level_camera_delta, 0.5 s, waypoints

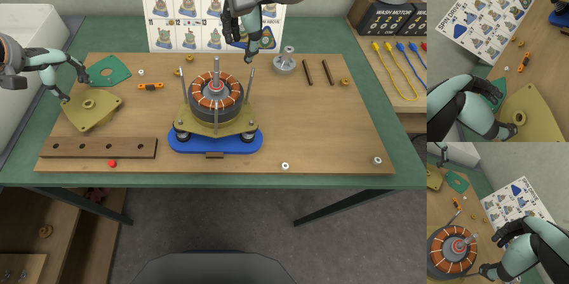R 43 203 288, 2 100 2, -40 -1 91, 39, tips 13 13 104, 20 65 105, 5 65 105. L -306 333 324, 0 100 0, -34 0 -94, 44, tips 13 -11 104, 20 -69 105, 5 -67 105. Base. Head 0 46. Camera 1240, 0 87 49, 100 0 0

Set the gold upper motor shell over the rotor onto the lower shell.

R626505503498471501501t500500500i500499500 L500529506501482500490t500494500i500506500m500505499 B500500500
